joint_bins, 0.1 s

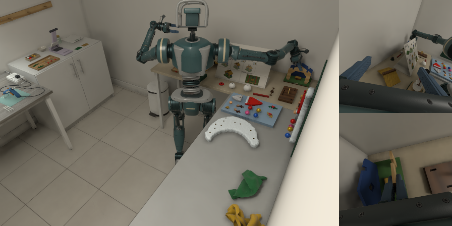R joints -34 81 37 61 -128 85 81, 233 -817 130, -22 -46 -86, -91 41 2, 6. L joints 45 43 -14 98 -58 79 -46, 470 168 354, 7 -98 -18, -100 -7 -1, 110. Torso joints 360. Base. Camera -1584 -139 1148, 75 16 -64, 16 -99 -6

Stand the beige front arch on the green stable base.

124 127 131 129 128 127 130 0 128 128 128 128 128 128 128 255 128 128 128 128
